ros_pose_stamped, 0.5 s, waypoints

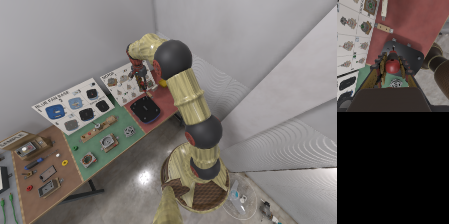R 677 159 1050, 0 0 -100, -72 -70 0, 30. Camera 43 172 1704, 47 -16 -87, -32 -95 0
pose: {position: {x: 0.6768, y: 0.1592, z: 1.0499}, orientation: {x: -0.922, y: 0.388, z: 0.000, w: 0.002}}
gripper: {position: 0.0304}

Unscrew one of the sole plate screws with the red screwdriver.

pose: {position: {x: 0.6806, y: 0.1577, z: 1.0487}, orientation: {x: -0.547, y: 0.837, z: 0.002, w: 0.003}}
gripper: {position: 0.0012}
